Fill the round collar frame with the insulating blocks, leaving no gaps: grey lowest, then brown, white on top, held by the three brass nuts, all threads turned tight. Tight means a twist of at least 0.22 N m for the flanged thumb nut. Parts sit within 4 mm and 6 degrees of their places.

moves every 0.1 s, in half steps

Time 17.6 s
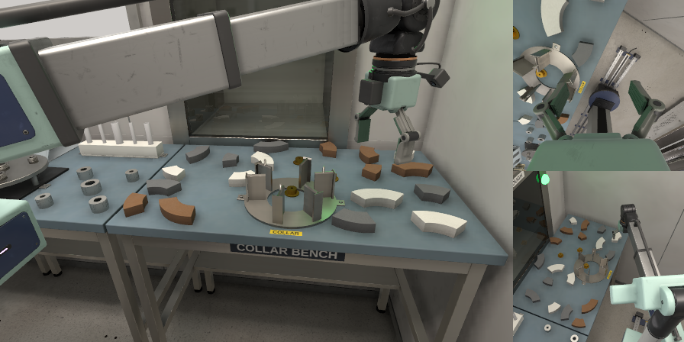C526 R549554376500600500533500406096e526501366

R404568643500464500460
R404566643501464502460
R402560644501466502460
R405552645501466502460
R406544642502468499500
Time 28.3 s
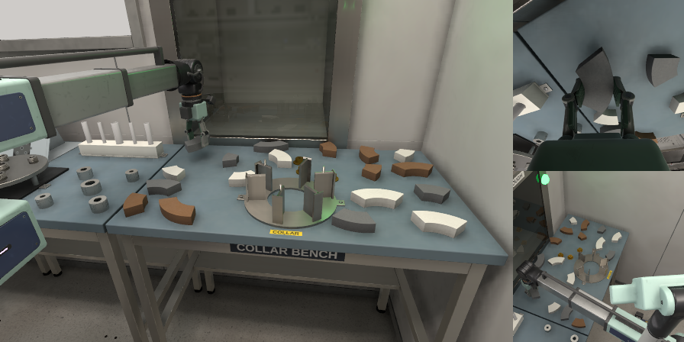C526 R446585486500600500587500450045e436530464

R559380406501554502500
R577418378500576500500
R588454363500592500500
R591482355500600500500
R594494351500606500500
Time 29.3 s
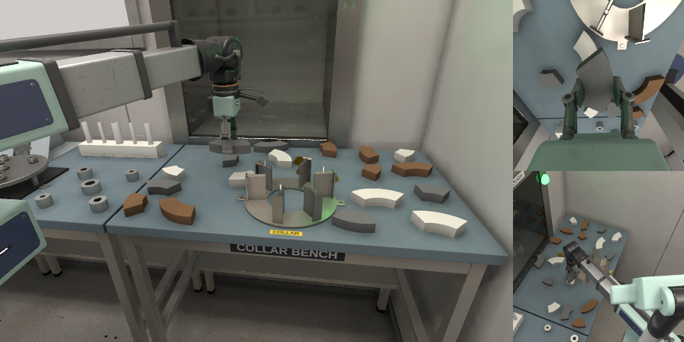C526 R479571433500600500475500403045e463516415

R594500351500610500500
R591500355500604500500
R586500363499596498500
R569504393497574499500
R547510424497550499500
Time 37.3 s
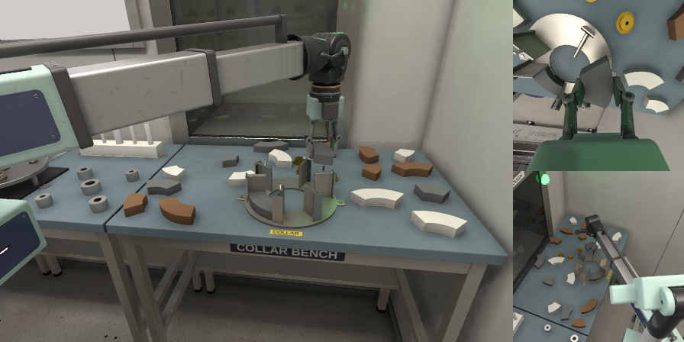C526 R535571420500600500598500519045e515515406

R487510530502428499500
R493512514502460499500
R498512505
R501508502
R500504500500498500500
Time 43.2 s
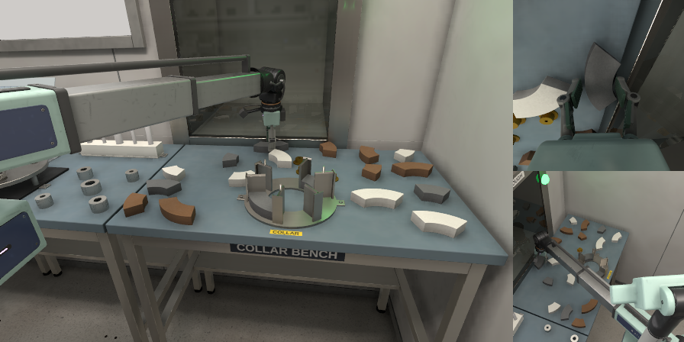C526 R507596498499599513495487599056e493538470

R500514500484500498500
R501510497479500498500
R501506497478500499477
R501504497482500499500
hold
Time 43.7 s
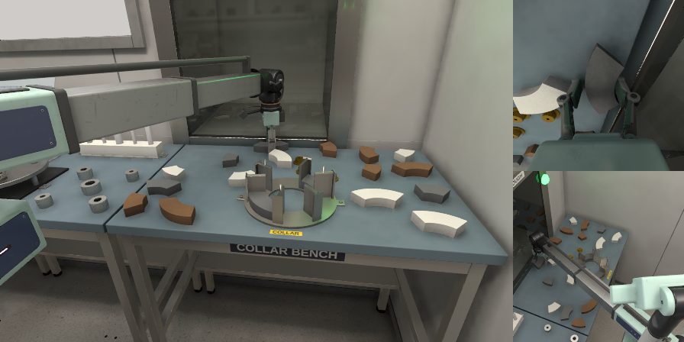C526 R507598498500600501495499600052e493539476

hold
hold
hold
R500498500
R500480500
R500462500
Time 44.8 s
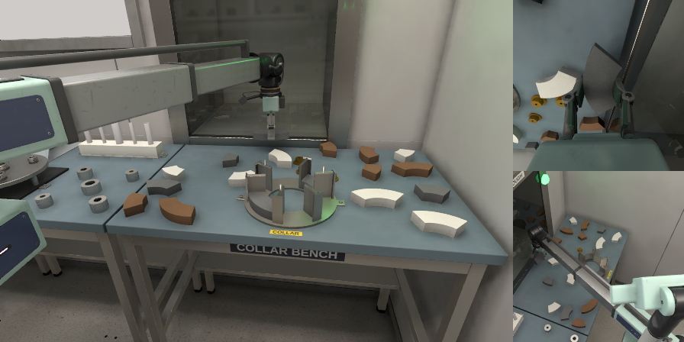C526 R507585496500600500504500600045e493529476

R504404446500588500500
R506410425500612500500
R507438412500624500500
R509468402500630500500
R511488397500634500500
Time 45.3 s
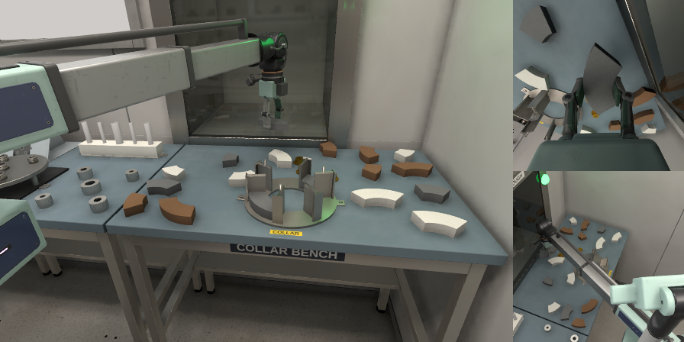C526 R509571481500600500572500569045e494516463

R510494395500634500500
R510498395500636500500
R510498395498636501500
R510500395498636501500
R510500395500636500500
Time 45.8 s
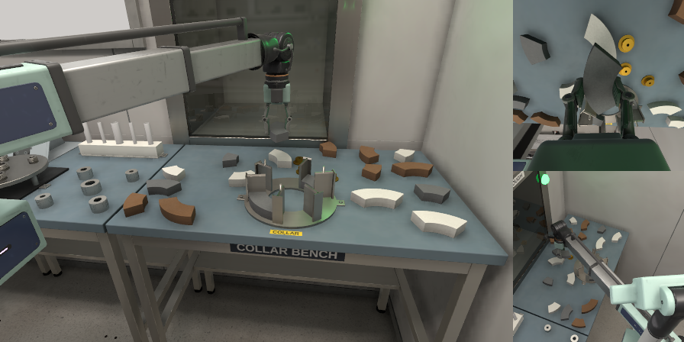C526 R511571460500600500599500484045e495515443

R508500396500636500500
R508500396500636500500
R509500397500634500500
R508500409498628501500
R507500422498618501500
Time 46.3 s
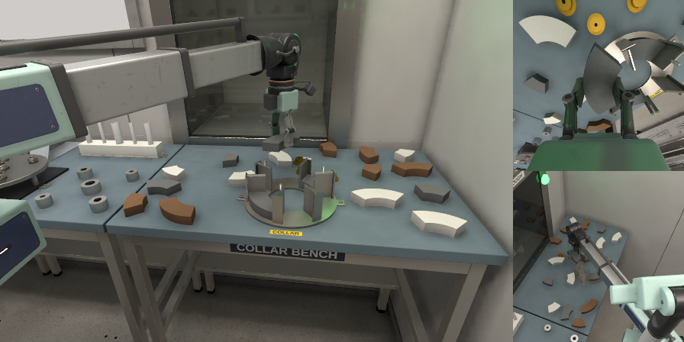C526 R512571440500600500548500412045e495515423

R505504447498592501500
R504510465500564500500
R501512482500534500500
R499512494
R499508498
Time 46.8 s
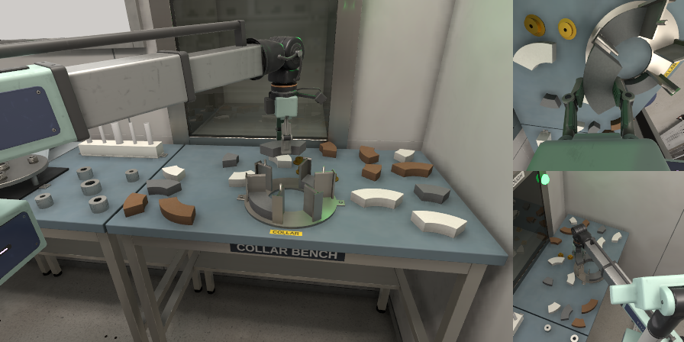C526 R513573434500600500514500401045e495517417

hold
hold
hold
R500512500
R500524500
R500538500
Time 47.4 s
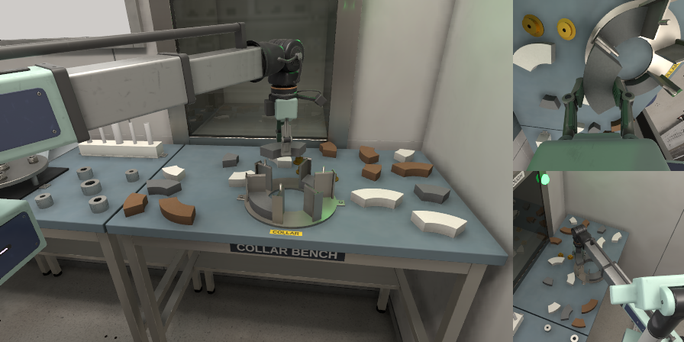C526 R513574434500600500514500401045e495518417

R498546501
R497560499
R497570499
R500580500
R500582500
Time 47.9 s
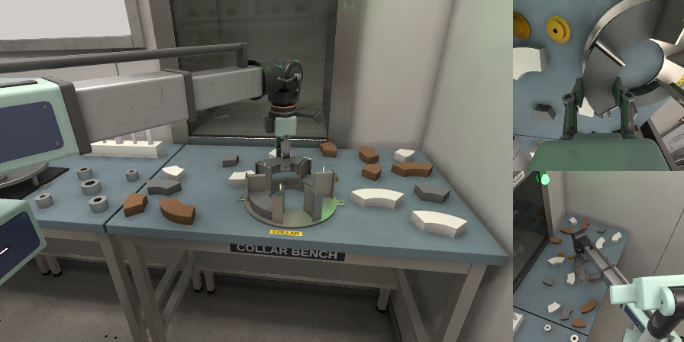C526 R513586434500600500514500401045e495529417

R500568500
R500552500
R500530500
R500518500500502500521
hold
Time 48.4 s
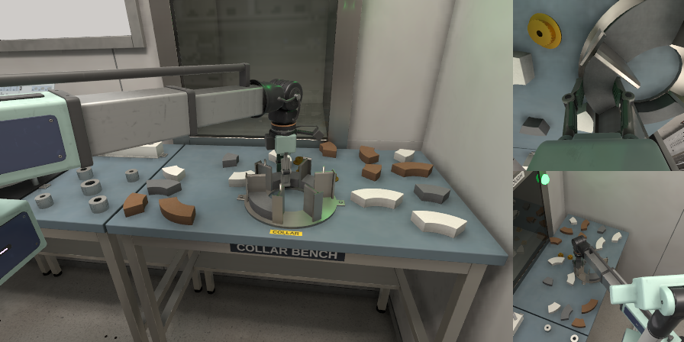C526 R513596434500600500514500401046e495538417

hold
hold
hold
hold
R500480500
R500454500
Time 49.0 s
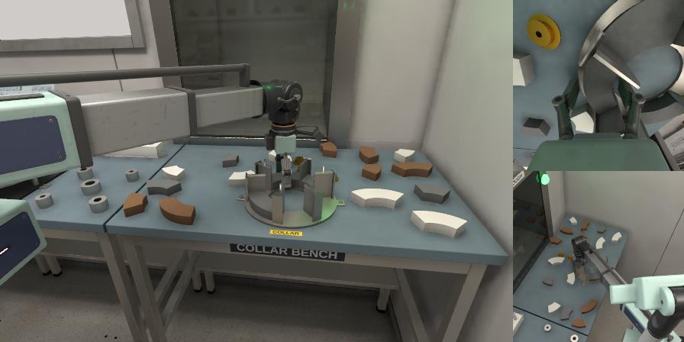C526 R513596434500600500513500401066e495538417

R500412500
R498380501500498500500
R492374508500494500500
R481388517500484500500
R454426544500462500500
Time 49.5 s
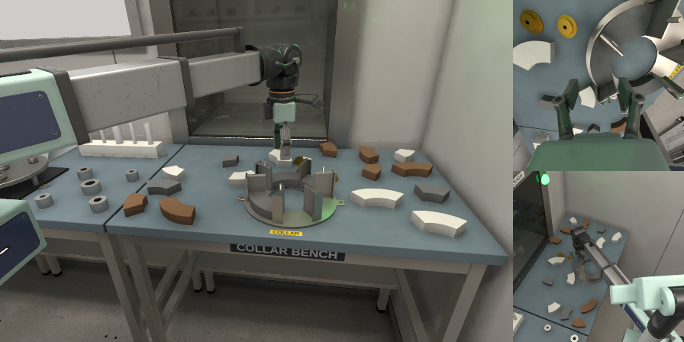C526 R511574436500600500518500402066e494520417

R427460572500436500500
R401486598500412500500
R387498611500394500500
R379506617500386500500
R378518620500384500500
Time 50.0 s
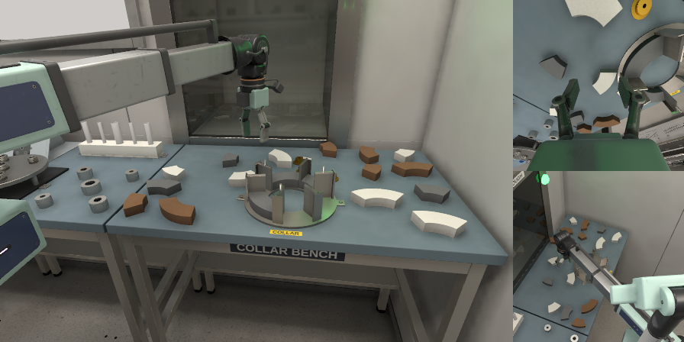C526 R491572455500600500572500431066e479516433

R384546615500392500500
R395574603500404500500
R417586580501426502500
R441578555501450502500
R467556530501472502500
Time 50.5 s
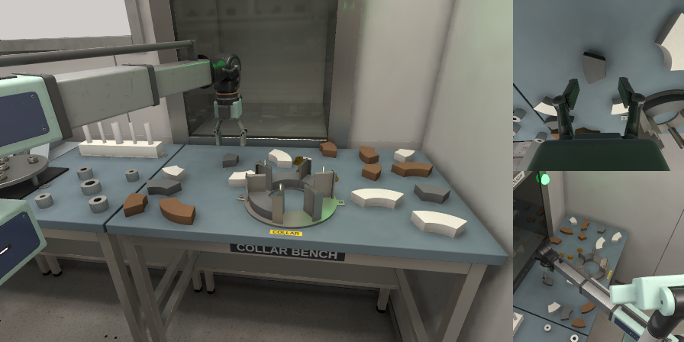C526 R474585472500600499598500480066e462526450

R486536513
R495520504
hold
hold
hold
hold
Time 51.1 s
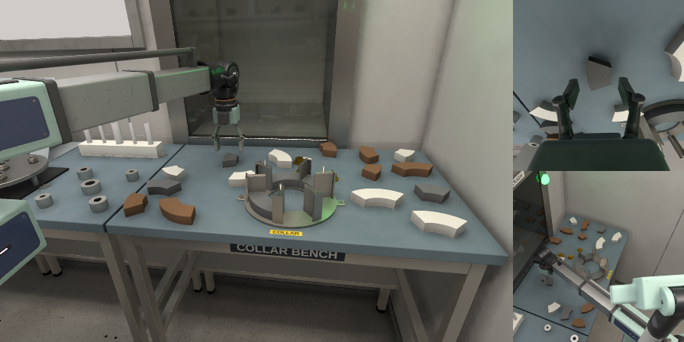C526 R473588473500600500599500483066e461531452

R500514500
R502530499
R502546499
R503550501
R500542500
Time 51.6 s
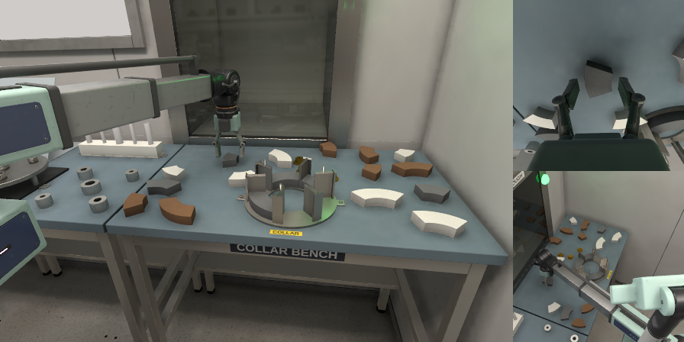C526 R473595473500600500599500483066e461535452

R500532500502500499467
hold
hold
hold
hold
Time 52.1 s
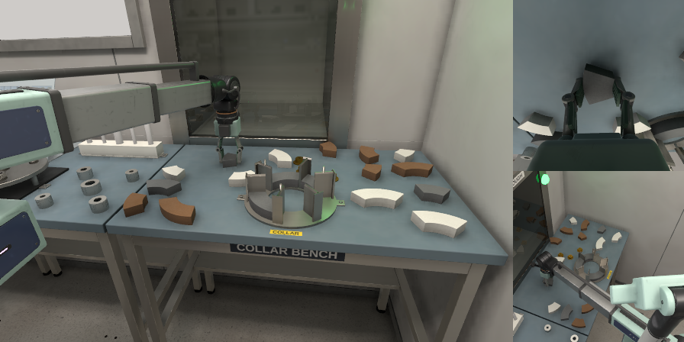C526 R473598473500600500599500483045e461539451

hold
R500498500
R500482500
R502458499
R507416486500502500500
R514384468500504500500
R528372435498508501500
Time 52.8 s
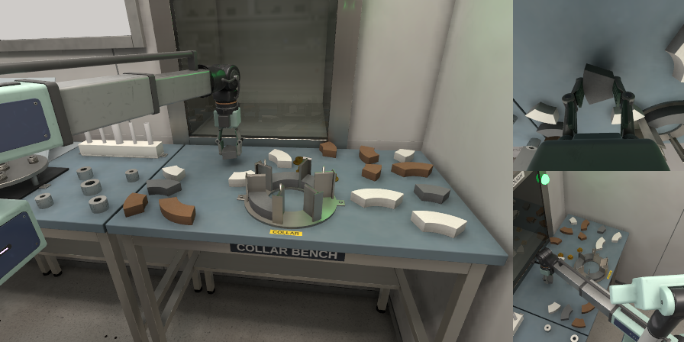C526 R474588472500600500598500482045e461530450

R543382404498510501500
R557414376498514501500
R564448358500516500500
R568476347500518500500
R569490345499518498500
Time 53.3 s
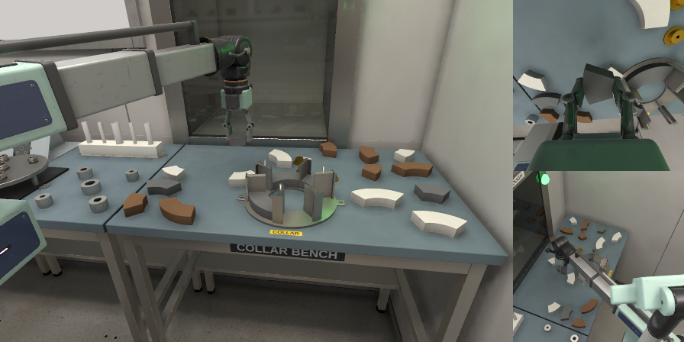C526 R484571449500600500596501473045e470516428

R567498350499520498500
R563500361499518498500
R549506393498516501500
R535510426498510501500
R518514461
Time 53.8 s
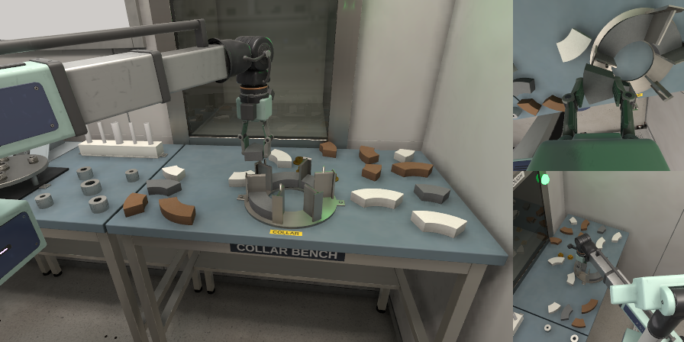C526 R495571424500600500593501462045e478516405

R508512483
R502508495
hold
R500502500
hold
hold
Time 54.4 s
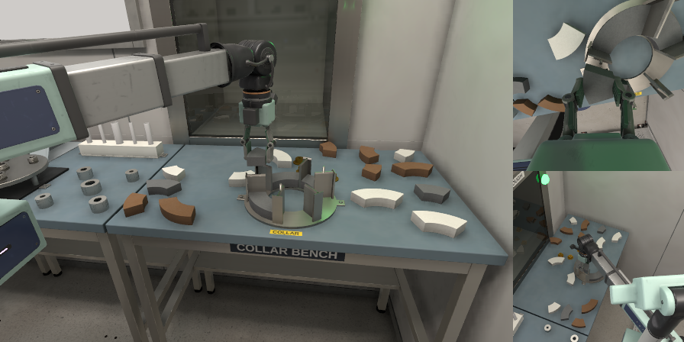C526 R496573421500600500592500462045e479517404

R500512500
R500524500
R500536500
R501546502
R501560502
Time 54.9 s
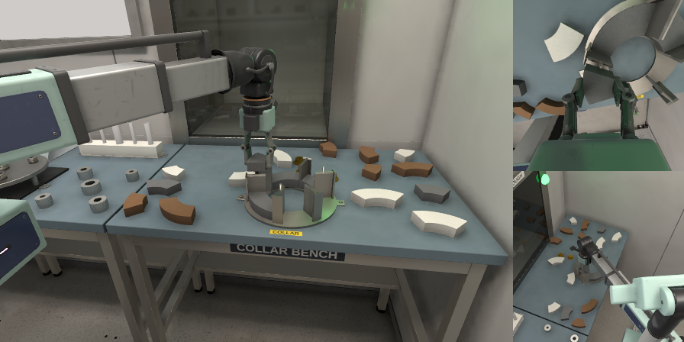C526 R496578421500600500592500462045e479521404

R501572502
R500580500
R500580500
R500568500
R500552500
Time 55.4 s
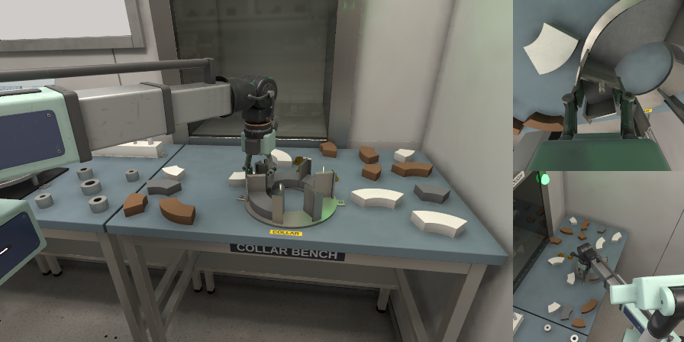C526 R496592422500600500592500462045e479534404

R500532500
R500516500500500500521
R500506500
hold
hold
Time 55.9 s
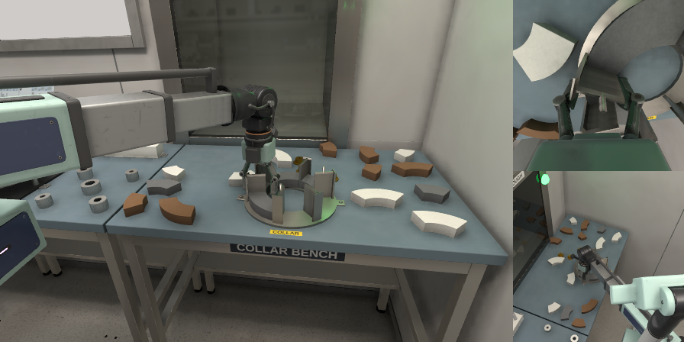C526 R496597422500600500592500462066e479537404

hold
hold
R500480500
R500456500
R500414500
R497380499
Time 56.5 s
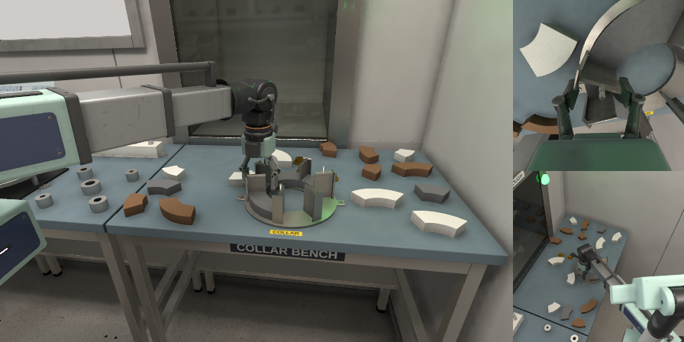C526 R496591422500600500592500462066e479533404

R487364501500492500500
R469370505500480500500
R431404511500452500500
R394442516500424500500
R358474521500398500500
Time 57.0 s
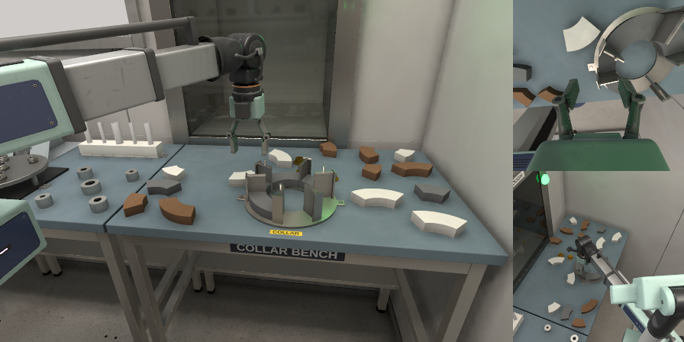C526 R488569423500600500598500481066e471514405

R342490524500384500500
R333498523500376500500
R331502524500372500496
R331520524500370500500
R336540525501372502500
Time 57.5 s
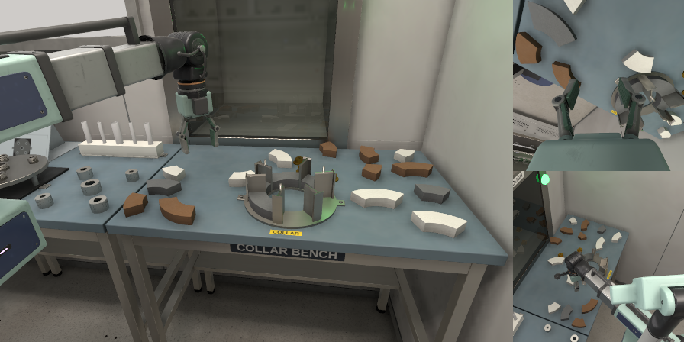C526 R456568428501600500580499560066e442513407

R347572524501382502500
R363594521501394502500
R394594516501418502500
R426578511501442502500
R459554505501468502500
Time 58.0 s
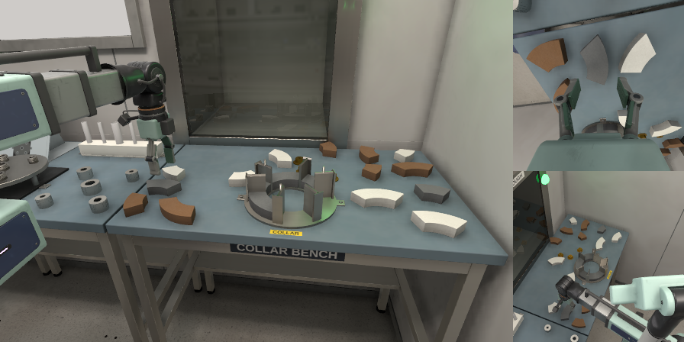C526 R430584432500600500525500597062e421526409

R481534502
hold
R498508501
hold
hold
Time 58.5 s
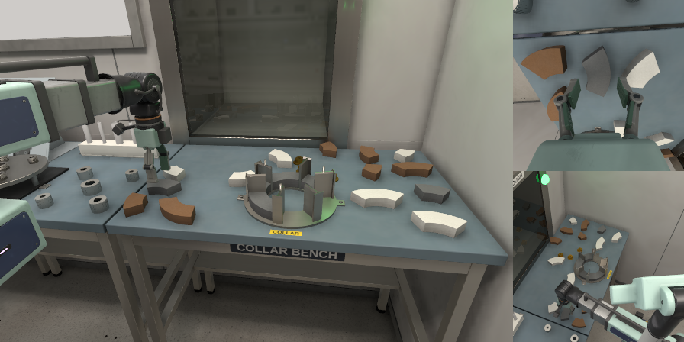C526 R428588432500600500518500598062e419530409

hold
R500514500
R500530500
R500546500
R500550500
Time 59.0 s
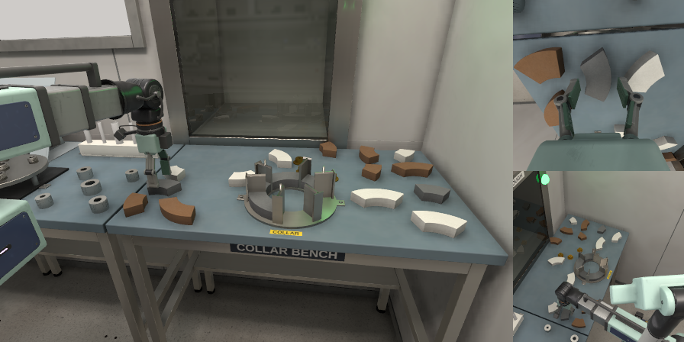C526 R428593432500600500518500598062e419533409

R500542500
R500530500499500498471
R500518500
hold
hold
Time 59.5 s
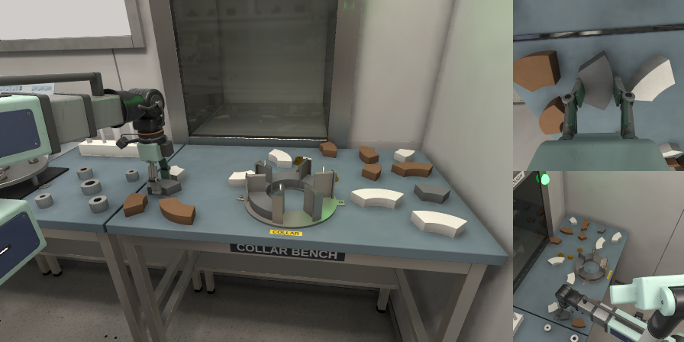C526 R428598432500600500518500598045e419538409

R500500500
R500480500
R504454500500502500500
R520408496500510500500
R545374489500522500500
R584368478500540500500
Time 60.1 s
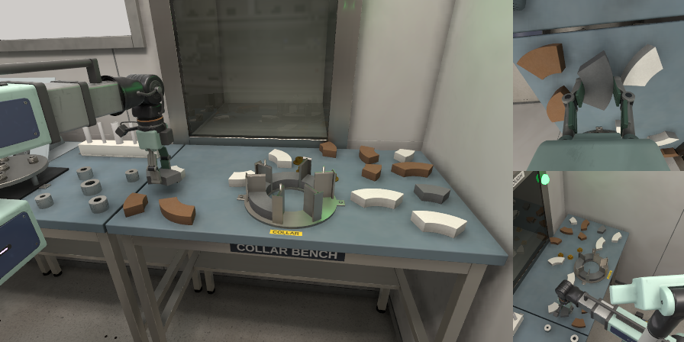C526 R430587432500600500523500597045e421529409

R621384466500560500500
R652422457500578500500
R670456453500592500500
R675482451500598500500
R680494451500602500500
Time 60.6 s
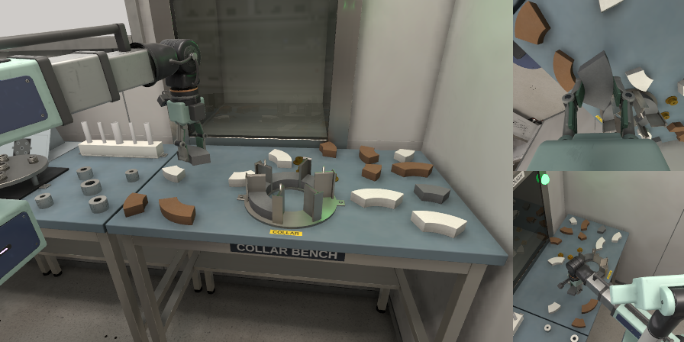C526 R458571424500600500567500574045e445516403

R680498451500602500500
R680500451499600498500
R680502451497598499500
R679502449497598499500
R679500449499596498500
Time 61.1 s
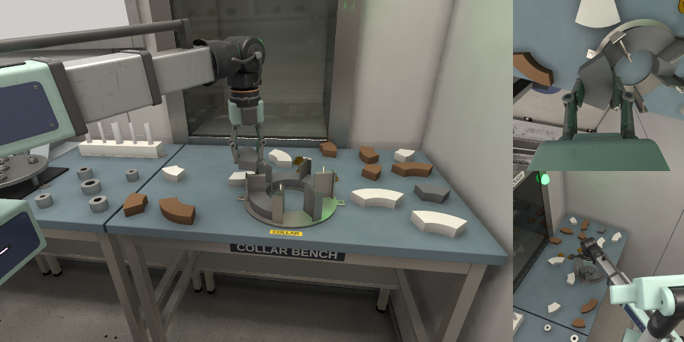C526 R493571415500600500599500515045e476515397

R677500450499594498500
R674500454499586498500
R664502456500576500500
R631504464500558500500
R593508474500538500500
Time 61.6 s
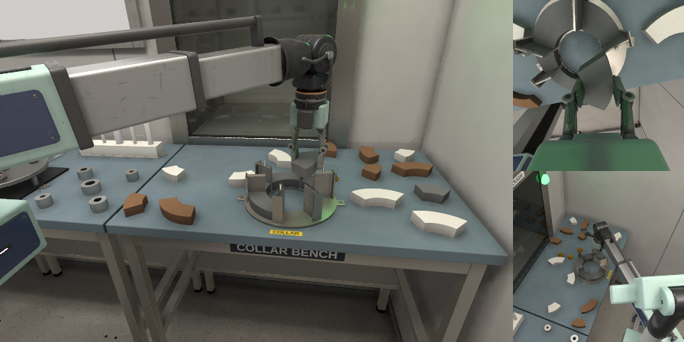C526 R527571405499600500591501459045e507515391

R551512486499520498500
R524512494
hold
R500504500
hold
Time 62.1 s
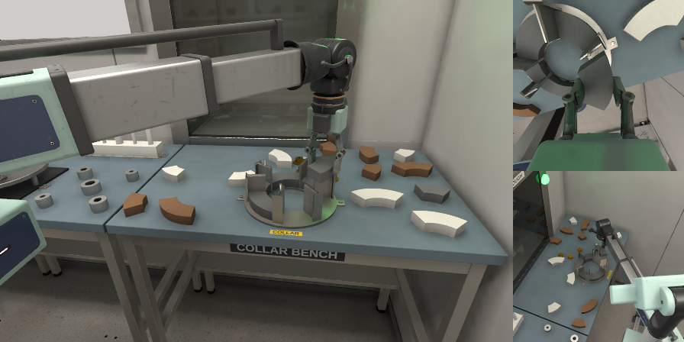C526 R533573403500600500587500451045e512517390

hold
hold
R500512500
R500524500
R500538500
R500546500
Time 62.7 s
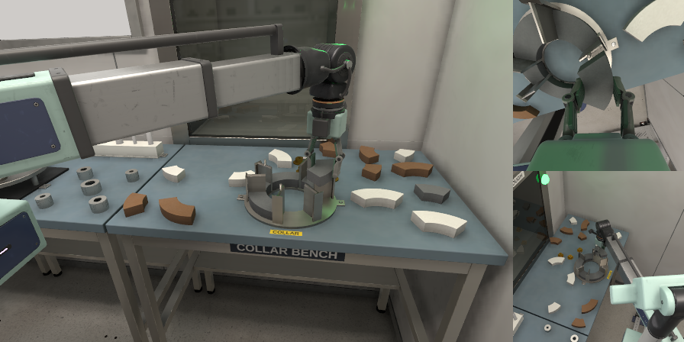C526 R533576404500600500587500451045e512520390

R498558501
R501570502
R501580502
R500582500
R500568500
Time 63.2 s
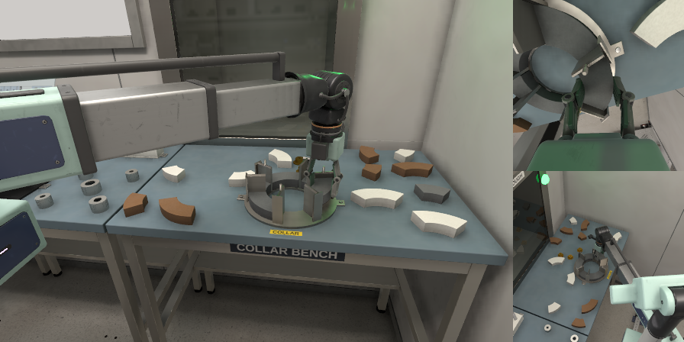C526 R533590404500600500587500451045e512532390

R499552498
R500532500
R500518500500500500521
hold
hold
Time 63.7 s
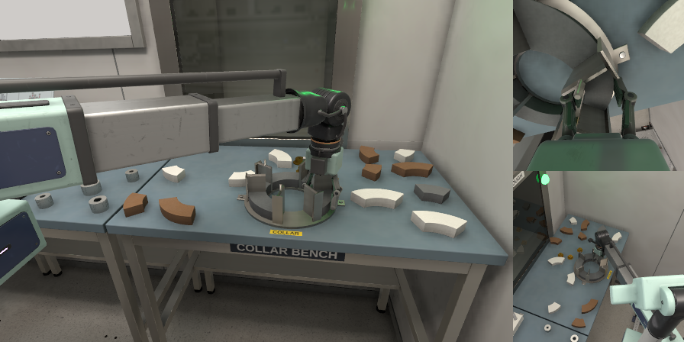C526 R533597404500600500587500451059e512538390

hold
hold
hold
R500478500
R500454500
R500410500
